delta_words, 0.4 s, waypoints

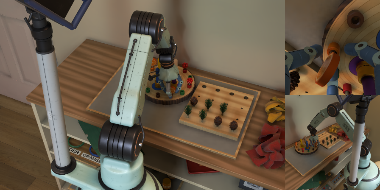R 83 1189 1300, 11 99 -9, 18 6 98, 35, tips 0 -25 147, 25 14 147, -20 12 146. Base. Camera 1258, -3 68 73, 100 4 0

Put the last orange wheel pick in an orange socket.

R right 2 up 16 tipaway 6 cw 4 tipleft 6 close 2t500499500i497498499m499501499 B500500500
